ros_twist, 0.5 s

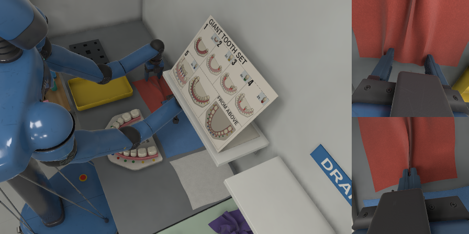R 601 154 20, -1 57 -82, 100 2 0, 4. L 600 366 16, -7 0 -100, -100 -1 7, 65. Base. Camera 163 -695 1252, 30 50 -81, 92 -38 10

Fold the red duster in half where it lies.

right_twist: {linear: {x: 0.000, y: 0.000, z: 0.000}, angular: {x: 0.00, y: 0.00, z: 0.00}}
right_gripper: {position: 0.006}
left_twist: {linear: {x: 0.006, y: 0.000, z: 0.000}, angular: {x: 0.00, y: 0.00, z: 0.00}}
left_gripper: {position: 0.066}
cmd_vel: {linear: {x: 0.000, y: 0.000}, angular: {z: 0.000}}
